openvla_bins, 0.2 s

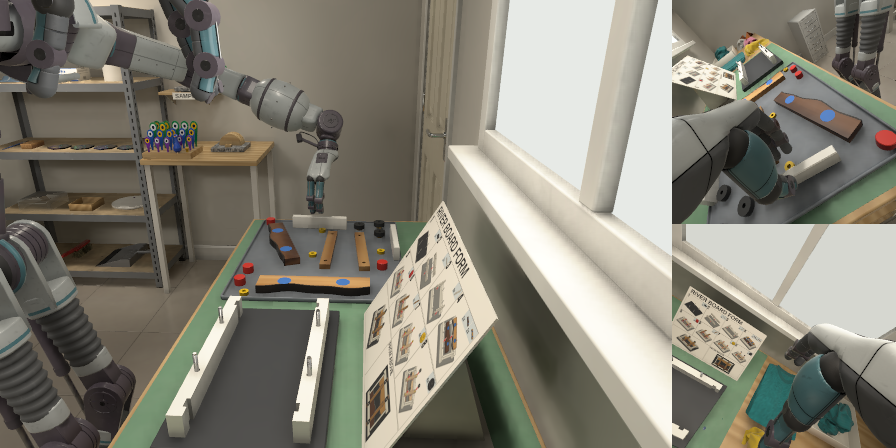R -180 -124 404, 1 93 36, 100 1 -5, 119, tips 21 -14 152, 30 130 154, 6 130 155. L -56 -59 1475, 1 93 36, 13 -36 92, 34, tips 21 -30 153, 34 -85 155, 9 -85 154. Base. Camera 561, -1 -93 -36

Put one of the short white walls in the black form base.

128 128 128 128 128 128 255 128 128 128 128 128 128 128 128 128 131 141 133 128 130 127 73 128 128 128 128 128 128 128 128 128 128 128 128
